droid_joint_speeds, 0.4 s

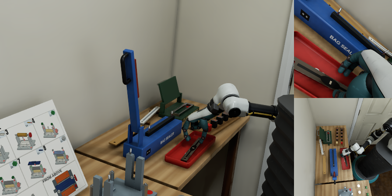R joints -16 12 116 -8 -69 39, 349 -320 47, 0 5 -100, 86 -51 -2, 36, tips 15 22 124, 24 73 125, 6 74 126, -10 40 62, -21 39 56. Torso joints 452. Base. Camera 715 1134 748, -11 -93 -34, -99 9 7

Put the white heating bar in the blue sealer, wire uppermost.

[0.14, 0.56, 0.30, 0.44, -0.43, 0.22, 0.63, 0.000, 0.000, 0.000, 0.000, 0.000, 0.000, 0.000, 0.000, 0.000, 0.000, -0.001, 0.007, 0.003, -0.001, 0.004, 0.000, 0.000, 0.000, 0.000]
